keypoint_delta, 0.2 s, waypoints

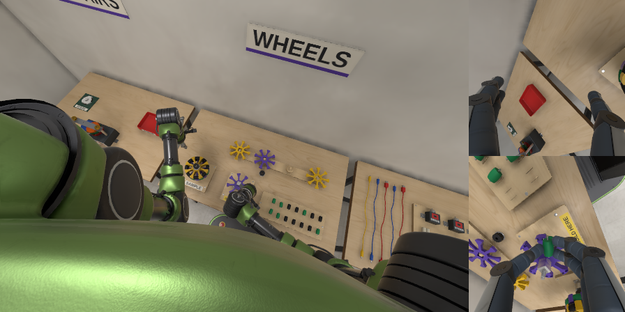R 54 910 198, -1 98 18, -76 12 -65, 11, tips 0 -13 145, 12 16 147, -12 15 147. L -263 817 490, -8 83 55, 12 56 -82, 126, tips 0 75 145, 12 -74 147, -12 -74 147. Base. Camera 1033, 0 91 40, 100 0 0

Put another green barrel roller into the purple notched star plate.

R480500501463500499489497506t500508497i500493498m500492497 L500500500 B500500500
